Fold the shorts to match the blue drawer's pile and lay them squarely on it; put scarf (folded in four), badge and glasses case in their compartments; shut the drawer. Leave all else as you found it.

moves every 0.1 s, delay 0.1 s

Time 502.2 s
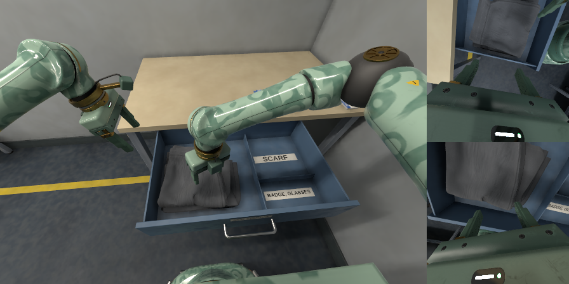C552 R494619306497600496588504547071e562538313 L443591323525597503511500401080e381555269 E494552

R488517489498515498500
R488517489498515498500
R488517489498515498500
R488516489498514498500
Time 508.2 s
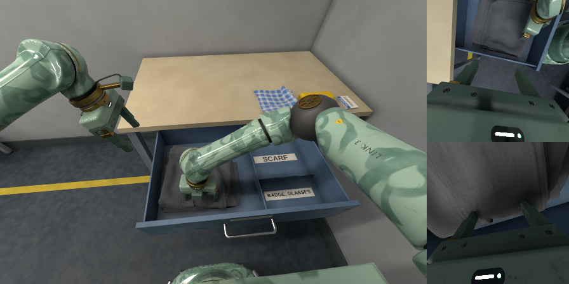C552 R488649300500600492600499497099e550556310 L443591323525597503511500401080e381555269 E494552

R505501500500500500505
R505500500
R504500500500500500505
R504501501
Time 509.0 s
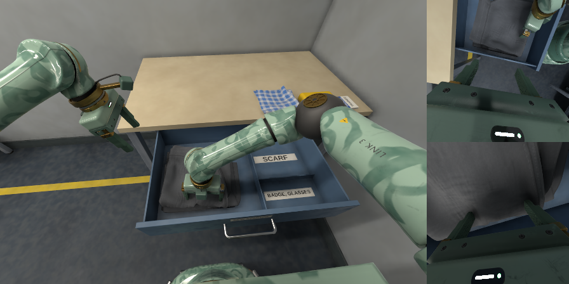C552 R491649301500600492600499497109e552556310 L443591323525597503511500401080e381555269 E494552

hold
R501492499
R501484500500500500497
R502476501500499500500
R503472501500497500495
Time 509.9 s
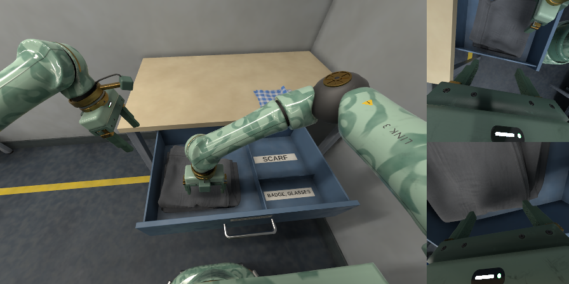C552 R494633303500600494599501512096e559544312 L443591323525597503511500401080e381555269 E494552

R511477507502484502500
R511477507502484502494
R511478507502484502500
R511478508502483502495
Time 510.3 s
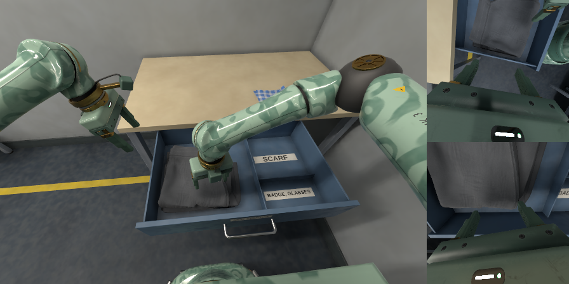C552 R499623306497600497593504536083e567538312 L443591323525597503511500401080e381555269 E494552

R511479508501483502500
R511481509502484502496
R511484509502484502500
R512486510502484502495
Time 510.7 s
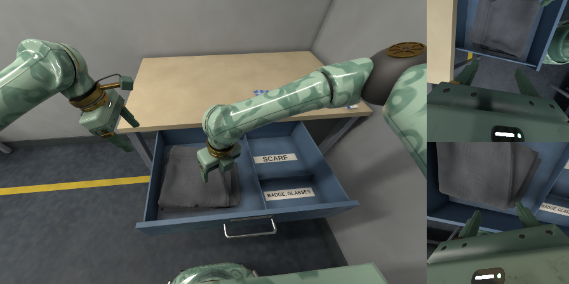C552 R503615310494600499582505558074e575534311 L443591323525597503511500401080e381555269 E494552

R512487510502483502500
R513487510502483502496
R513488510502484502500
R512488510502484502496
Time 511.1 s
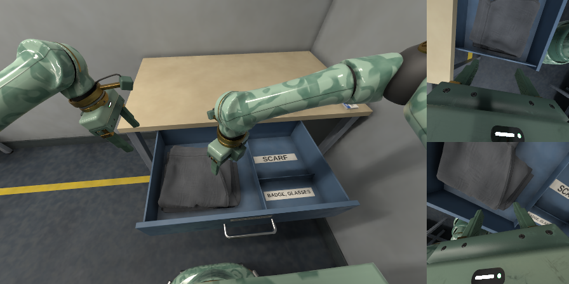C552 R508609315491600500564506576065e584533309 L443591323525597503511500401080e381555269 E494552

R512489510502484502500
R512488510502484502496
R512488509502483502500
R512488510502483502495
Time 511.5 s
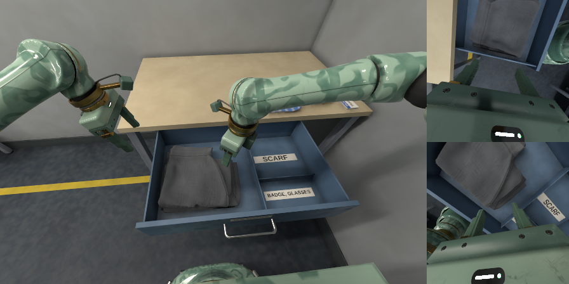C552 R513604319488599500544505590057e591533307 L443591323525597503511500401080e381555269 E494552

R512488510502484502500
R512488510502484502496
R512488509502484502500
R512488509502484502496
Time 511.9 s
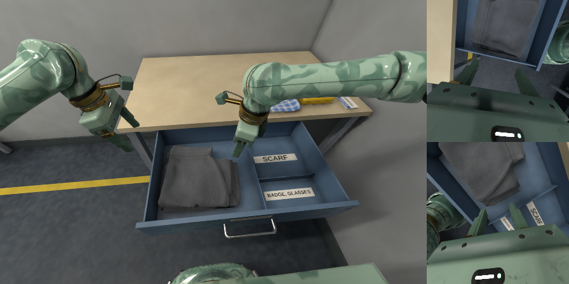C552 R518599324485599499520504598048e597533304 L443591323525597503511500401080e381555269 E494552

R513488510503483502500
R512488509502484502500
R510490508502487502500
R507493506501490501500
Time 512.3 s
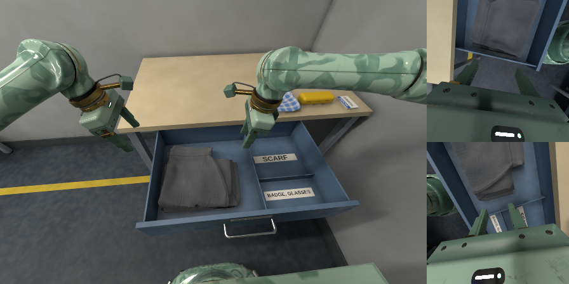C552 R524594328481598498497501600044e601534301 L442591323525597503511500401080e381555269 E494552

R504496503501494501500
R501498500500498500497
R500500499500500500500
hold
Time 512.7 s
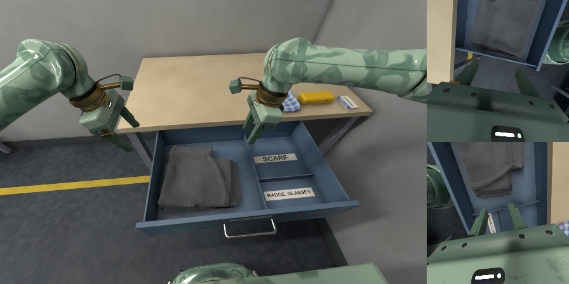C552 R525593329481598498489500599041e602534301 L442591323525597503511500401080e381555269 E494552

hold
hold
R500500503 L508500503500500500497
R501500507501500500500 L517501508501500501493
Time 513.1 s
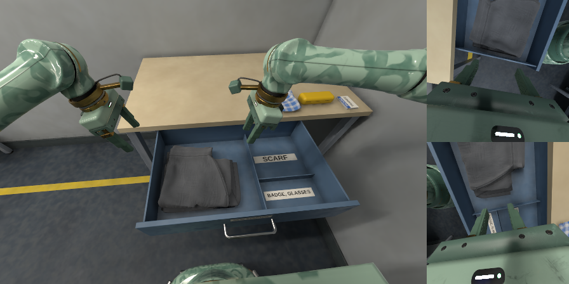C552 R525593330481598498489500599041e602534301 L444591323525597503511500401077e382555271 E494552

R502501511 L526502512
R502502513501500499500 L531503515501500501495
R501502514502500499500 L534503516501500501500
R502501515 L535503516501500502495
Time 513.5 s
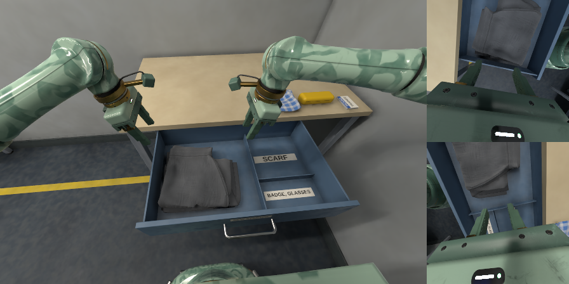C552 R525594335482598500489498599041e600535302 L456592329523597504510501401068e392556280 E494552

R502501514502501500500 L535502516502500502500
R502501514 L534503516502500501496
R501501514502500500500 L534503516502500501500
R501501515 L534503516502500501495
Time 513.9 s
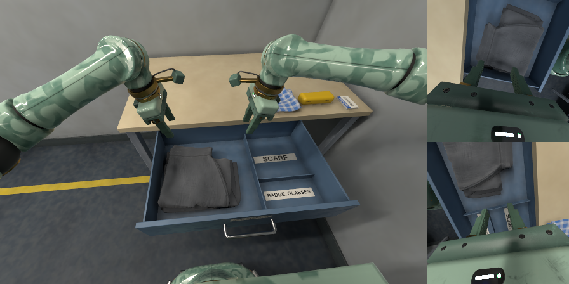C552 R526595341482598502490496599041e598536303 L471594337520598505510503401059e405556289 E494552

R502502515502500500500 L534503516502499501500
R502502514 L534503516501499501495e536502513
R502502514502500499500 L534503516501500501500e538502512
R502501515 L535503516502500501496
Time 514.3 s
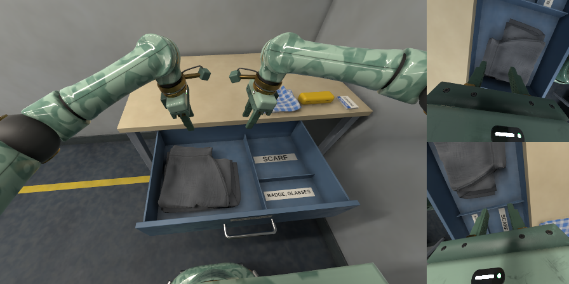C552 R527596348482598504490494599041e596537304 L485595344518598507511505401049e421556295 E494552

R502501514502500500500 L534503516502500501500
R501501513502500500500 L533503515502500501497
R501501511 L528502513502500501500
R501501509 L520502510
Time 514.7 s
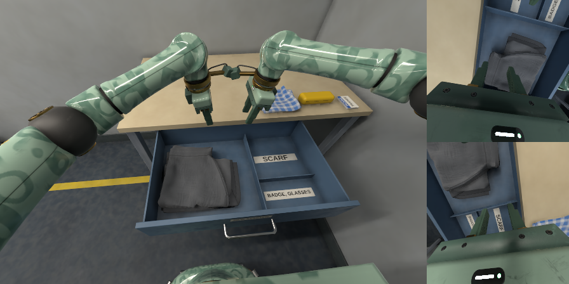C552 R527596354482598505490493599041e594538305 L499596351516598509510507401042e437554298 E494552

R501500505 L510501505
hold
L500499500
L500499500
hold
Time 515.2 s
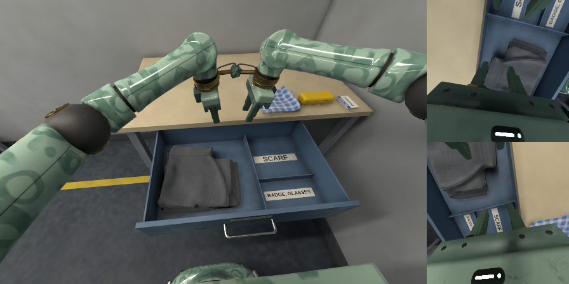C552 R528597355482598506490492599041e593538305 L502597352516598510510508401042e440554298 E494552

hold
B502494500
B505483500
L502500500500500501500 B509471500
B512460500
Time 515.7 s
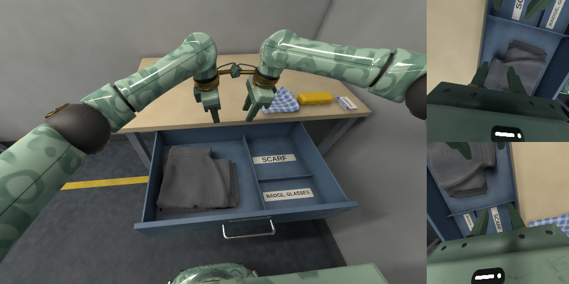C552 R528596355483598506490492599041e596538307 L502596352517598510511508401042e443554299 E494552

B515452500
B517445500
B519440500
B520438500
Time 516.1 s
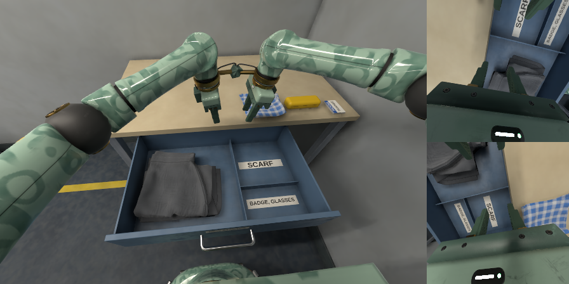C552 R528596355483598506490492599041e597538307 L502597352516598510510508401042e444553299 E494552

B519438500
B518441500
B517446500
B514454500
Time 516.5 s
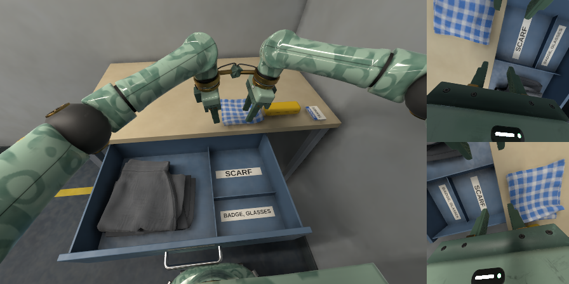C552 R528597355482598506490492599041e595538307 L501597352516598510510508401042e443553299 E494552

B511463500
B508474500
B505486500
hold
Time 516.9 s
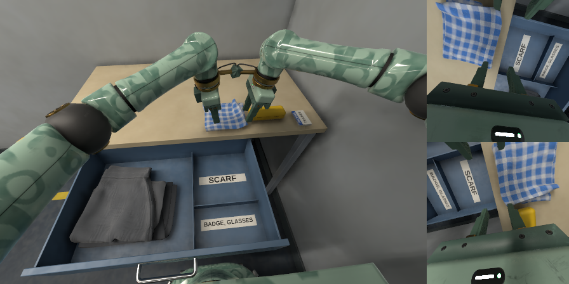C552 R527597355482598506490492599041e593538306 L501597352516598510510508401042e440553298 E494552

hold
hold
hold
hold
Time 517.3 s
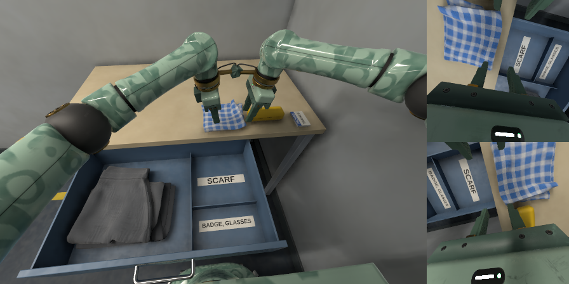C552 R528596355482598506490492599041e593538306 L502597352516598510510508401042e441553298 E494552

hold
hold
R499505502499500500500 L499505502499500500500
R498511505 L498511506498500500500
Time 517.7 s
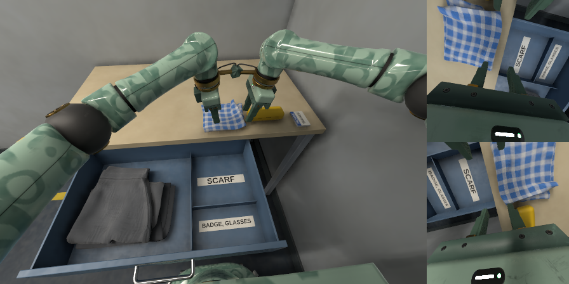C552 R528597355482598506490492599041e593539306 L502597352516598510510508401042e441554298 E494552

R497518508498500500500 L497518509497500500500
R496521511497500499500 L496522511497500499500
R495523511496500499500 L496523511497500499500
R496523510497500500500 L495523510497500500500
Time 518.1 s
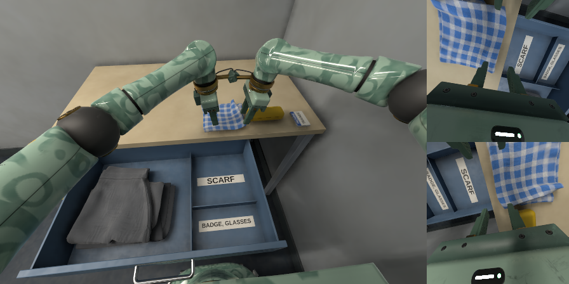C552 R526605359483599501490497599041e586544308 L500605357517598505510503401042e447555297 E494552

R497524508498500500500 L497524508498500500500
R498524507 L498524507499500500500
R498521505 L498521504
R499516502 L499516502
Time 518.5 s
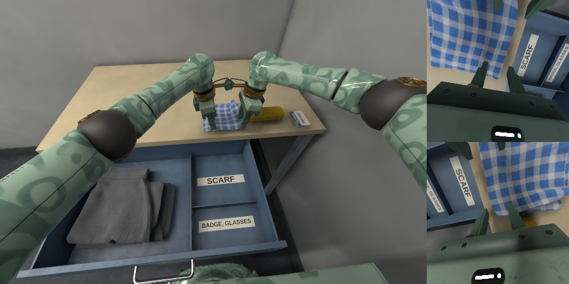C552 R525615363483599498490500599041e580550309 L499615360517599501510500401042e455556296 E494552

R500508500 L500508500
L500502500
R500499499500500500500
hold
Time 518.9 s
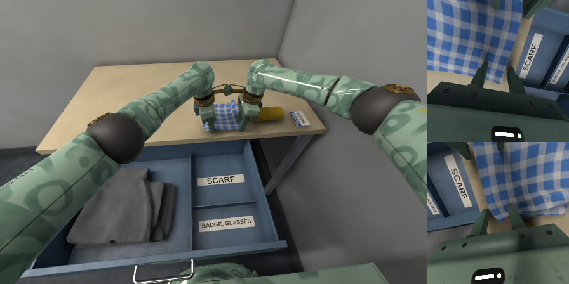C552 R525619363483599499490500599041e579551309 L498619361517599502510500401042e456557296 E494552

R500500499
R500501500 L501500499
R499502500 L501502499
R499503499 L500503499
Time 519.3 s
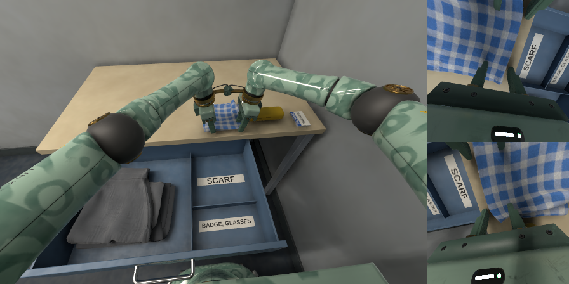C552 R524619363483599498490500599041e579551309 L499619361517599502510500401042e457557295 E494552

R500503499 L500503500
L500503500
R500502499 L501503499
hold
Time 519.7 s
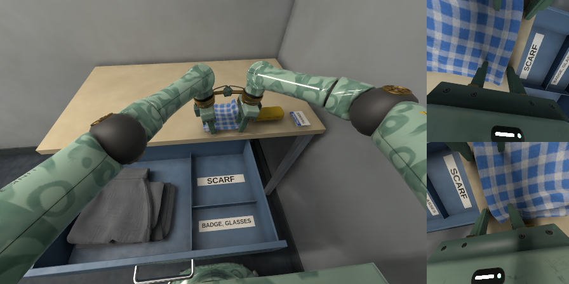C552 R524620363483599499490499599042e579552309 L499620361517599502510500401042e457557295 E494552

R500503499 L500503500
hold
hold
hold
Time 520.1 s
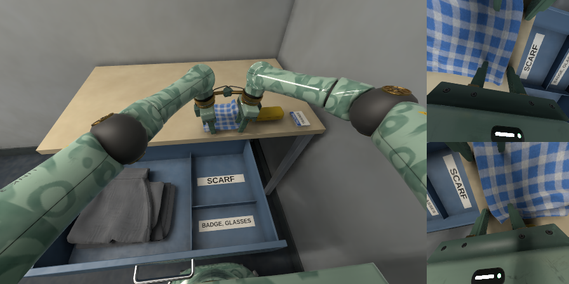C552 R524620364483599499490499599042e579552309 L499620361517599502510501401042e458557296 E494552

R500503499
R500503499499500500495 L501503499499500500496
hold
R500504499
L500503499500500499497
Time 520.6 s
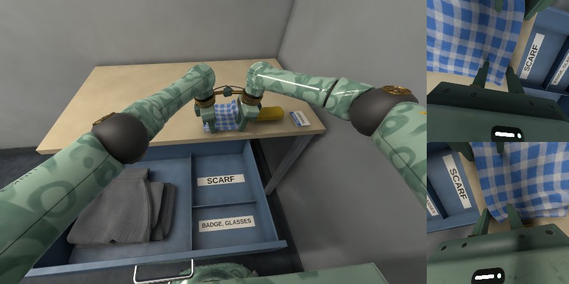C552 R524620364483599499490499599037e579552309 L499620361516599502511500401038e459556295 E494552

R500503499
L500503498499500500500
R500504499499500500495 L500503498499500500497
hold
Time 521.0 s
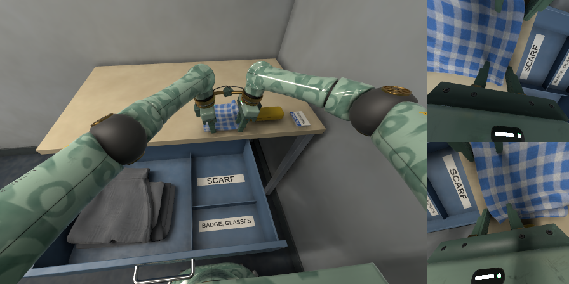C552 R524620364483599500490499599033e579552309 L499620361517599503510501401033e457557295 E494552

R500503498
hold
R500504498499500500493 L500503499499500500493
hold
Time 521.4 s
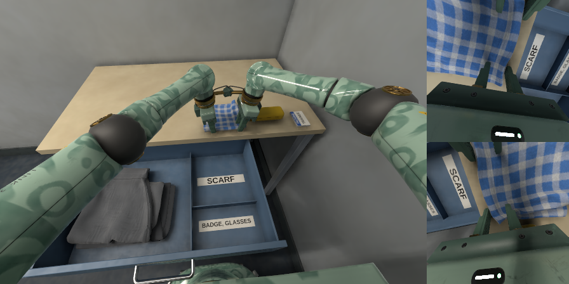C552 R524620364483599500490499599026e579552309 L499620361517598503510501401027e457557295 E494552

R500503498
hold
R500504499498500500495 L500504498499500500495
hold
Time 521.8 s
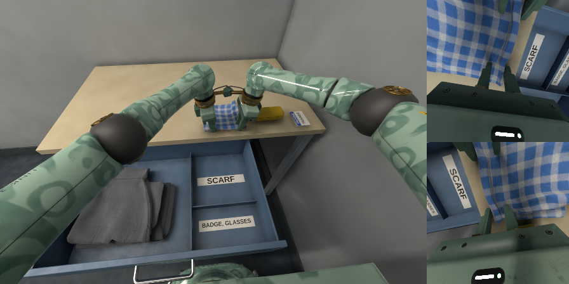C552 R524620364483599499490499599022e579552309 L499620361517599503510501401023e458557295 E494552

L499503499
hold
R500503499499500500494 L500504499499500500493
hold
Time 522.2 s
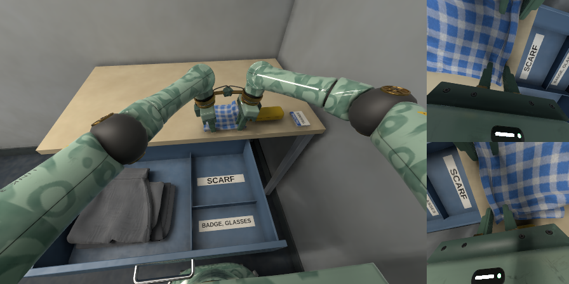C552 R524620364483599499490499599017e579552309 L499620361517598502510500401018e458556295 E494552

L499503499500500500491
R500504499
R500504499500500499495 L498504500499500500503
hold
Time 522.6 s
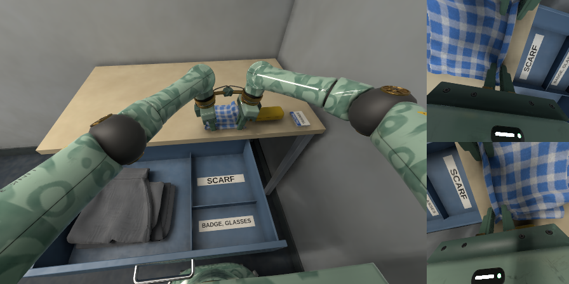C552 R524620364483599499490499599013e579552309 L499620361518598502510500400011e458557296 E494552

R501504499499500500500
L499503500
R500504499499500500493 L499503500500500501494
R500504499499500500493 L499504500500500501493
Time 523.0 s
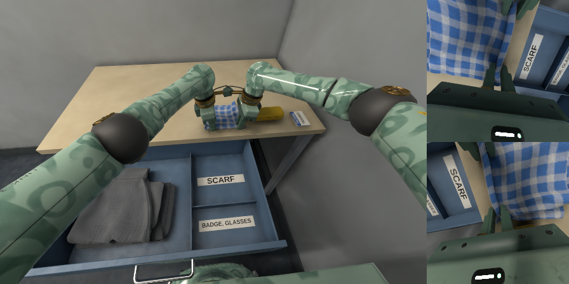C552 R524620364483599499490499599006e579552309 L499620361517599502510500401008e459556295 E494552

hold
hold
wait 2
L499503500500499500490
R501503500
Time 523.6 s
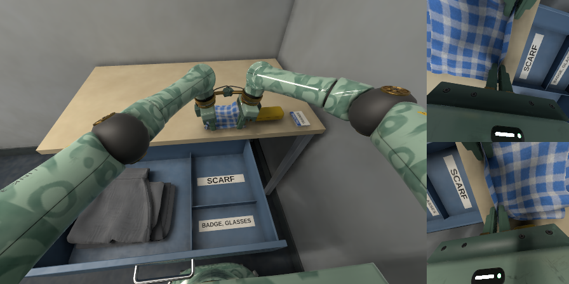C552 R524620364483599499490499599006e579552310 L499620361517599502510500401003e458557296 E494552

L498504500
hold
R500504500
hold
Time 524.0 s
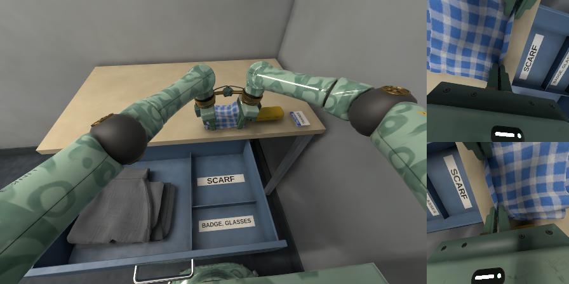C552 R524620364483599499490500599006e579552310 L499620361517599502511501401003e458557296 E494552

hold
hold
L499504500
hold
hold
hold
R501503500
hold
R500504500
hold
hold
hold
hold
R501503500
hold
R500504500
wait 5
R501503500
hold
R500504500500500500490
hold
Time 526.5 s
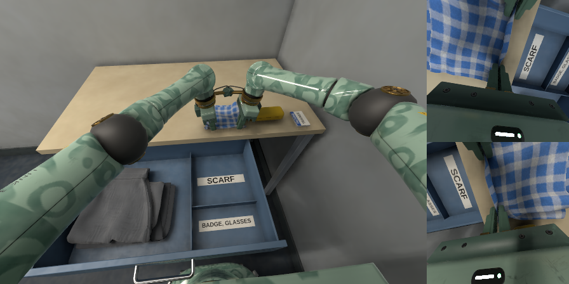C552 R524620364483599499490499599003e579552309 L499620361517599502511501401003e458557296 E494552

hold
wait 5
R501498500 L498498500
R500493501 L498493501500500500500
R500485501501500500500 L498485502501501500500
